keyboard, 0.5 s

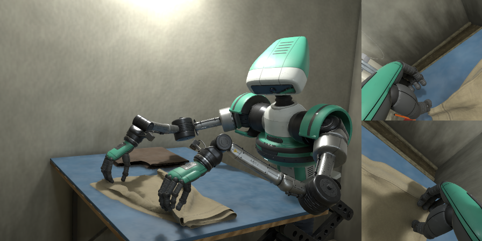R -210 446 1399, 0 100 1, -86 1 -51, 30, tips 15 24 125, 21 69 125, 4 69 125, -13 69 121, -28 72 110. L -4 406 1056, -19 98 -11, 84 22 50, 30, tips 15 -25 124, 21 -69 125, 4 -69 126, -12 -69 121, -27 -72 109. Base. Camera 1270, 1 15 99, 100 -5 0

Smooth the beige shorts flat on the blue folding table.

R> a13 f2 s8 L> x1
